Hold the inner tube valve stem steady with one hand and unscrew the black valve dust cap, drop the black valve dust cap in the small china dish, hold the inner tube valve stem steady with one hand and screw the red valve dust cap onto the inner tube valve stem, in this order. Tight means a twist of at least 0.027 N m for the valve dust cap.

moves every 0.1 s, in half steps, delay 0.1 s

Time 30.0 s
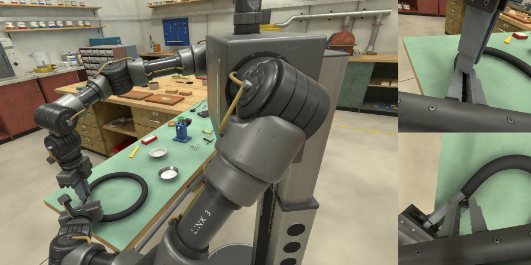C527 R393627388500600500516500599017e426535434 L393632389463526589592499538009e476603306

R500500500500612500500e501496498
R500500500500614500500e499498497
R500500500500614500500e500502500
R502500501500612500500e499502502
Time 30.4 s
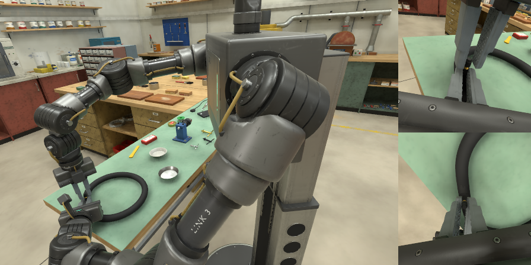C527 R393627388500600500582500558017e426535434 L393632389463526589592499538009e476603306

R502498501500614500500e498500499
R500498500500612500500e499500497
R500500500500612500500e502500501
R500500500500614500500e499498497
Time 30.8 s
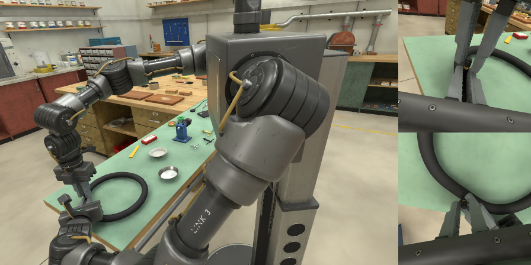C527 R393627388500600500598500482017e426535434 L393632389463526589592499538009e476603306

R500500500500614500500
R500500500500614500500e502500501
R502500501500612500500e500496500
R500498500500588500500
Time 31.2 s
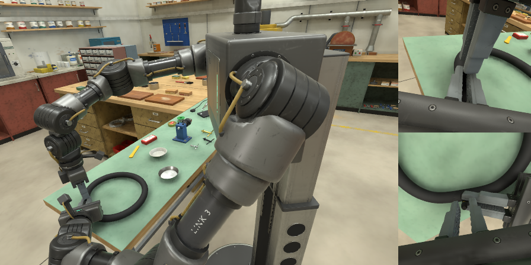C527 R393627388500600500547500412017e426535434 L393632389463526589592499538009e476603306

R502500501500548500500
hold
hold
R500500500500498500483
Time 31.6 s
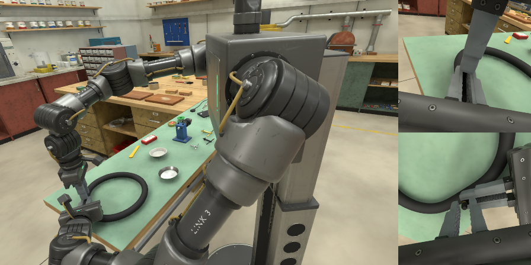C527 R393627388500600500527500404017e426536434 L393632389463526589592499538009e476603306

hold
R501498498500500500500
hold
hold
hold
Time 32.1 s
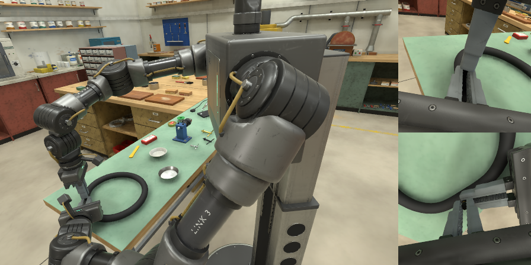C527 R393627388500600500528500404009e426536434 L393632389463526589592499538009e476603306

R500500500500454500500e500480496
R500500500500406500500
R500498500500384500500
R501498498500382500500
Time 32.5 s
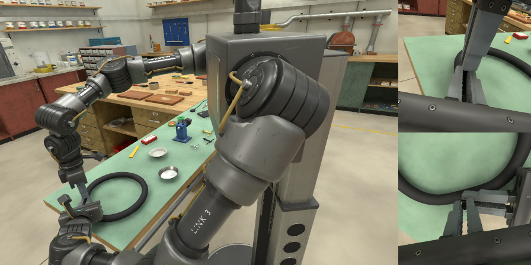C527 R393627388500600500564500423009e426533433 L393632389463526589592499538009e476603306

R501498498500382500500
R501498498500382500500
R501500498498382499500
R503500499498382499500e498488499
